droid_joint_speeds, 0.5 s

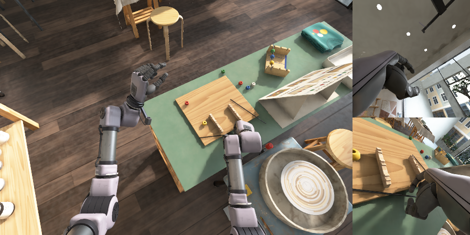R joints 5 -2 90 -15 -60 22, 509 -293 7, -1 0 -100, 94 -33 -1, 5, tips 15 32 108, 22 60 110, 5 44 74, -11 40 66, -27 38 59. L joints 20 1 84 137 -47 -103, 622 46 344, 65 -76 9, -6 -16 -98, 23, tips 15 -20 124, 23 -73 126, 5 -44 74, -11 -40 66, -27 -38 59. Torso joints 555. Base. Head 0 65. Camera 221 0 806, 43 0 -90, 0 -100 0

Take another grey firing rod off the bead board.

[0.01, 0.01, -0.01, 0.01, 0.00, 0.00, 1.00, -0.001, 0.011, 0.000, -0.002, -0.014, 0.000, 0.000, 0.000, 0.000, 0.000, 0.000, 0.000, 0.000, 0.000, 0.000, 0.00, 0.00, 0.00, 0.00, 0.00, 0.00, 0.75, 0.000, 0.000, 0.000, 0.000, 0.000, 0.000, 0.000, 0.000, 0.000, 0.000, 0.000, 0.000, 0.000, 0.000, 0.000, 0.000, 0.000, 0.000, 0.000, 0.00, 0.00]
